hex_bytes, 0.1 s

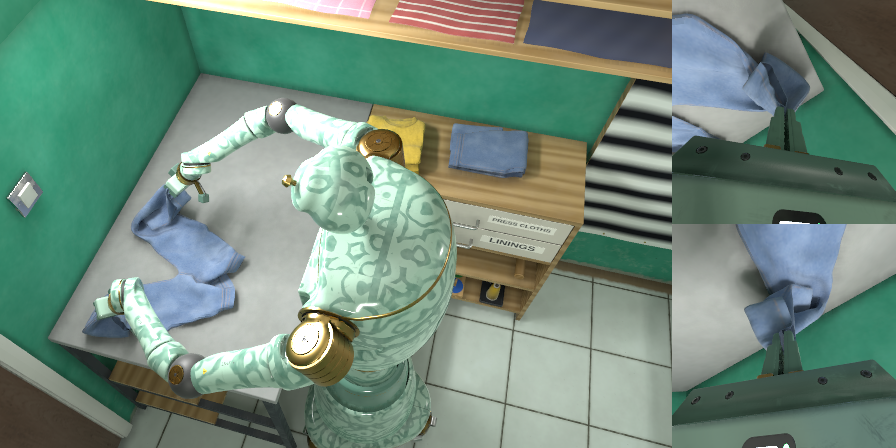R -526 1356 994, -54 83 15, -51 -19 -84, 3. L -633 1359 598, -52 84 16, -80 -41 -44, 3. Base. Camera 1501, -2 84 54, 100 2 0

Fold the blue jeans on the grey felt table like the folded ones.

82978E8717EA7DC80DFFF8417CC86C7DB7E9807FFF800800800
